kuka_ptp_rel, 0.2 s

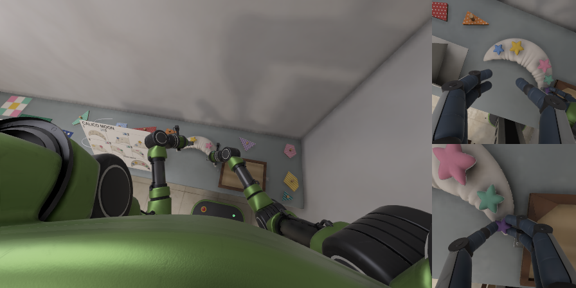R joints -35 3 74 41 -54 94, 427 80 41, 19 7 -98, 14 -99 -4, 10, tips 0 -17 144, 12 10 146, -12 10 146. L joints 20 -16 118 41 -87 81, 428 266 193, 32 9 -94, 26 -97 0, 40, tips 0 29 146, 12 -28 147, -12 -28 147. Torso joints 761. Base. Head 11 64. Camera 92 12 985, 43 8 -90, 19 -98 0

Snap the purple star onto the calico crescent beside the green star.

R: GRIP(13.4)
R: SET_thumb({thumb_x 0.0, thumb_y -18.6, thumb_z 6.4})
R: SET_index({index_x 0.0, index_y 13.2, index_z 4.5})
R: SET_middle({middle_x 0.0, middle_y 15.3, middle_z 5.4})
L: GRIP(40.1)
